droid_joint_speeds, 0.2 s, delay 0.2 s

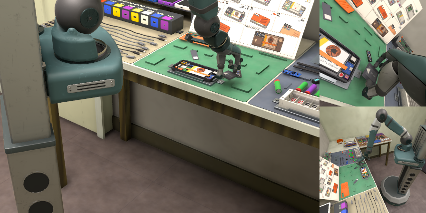R joints -17 45 120 -22 -10, 545 155 28, 5 -10 -99, 91 42 0, 27, tips 16 17 107, 17 75 108, 6 45 65. Torso joints 694. Base. Camera -100 -1131 767, 26 82 -51, 95 -30 0

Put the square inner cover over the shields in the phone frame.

[-0.41, -0.06, 0.15, -0.04, 0.21, 0.87, 0.000, 0.000, 0.000, 0.000, 0.000, 0.000, 0.000, 0.000, 0.000, 0.000, 0.000, 0.000, 0.00]
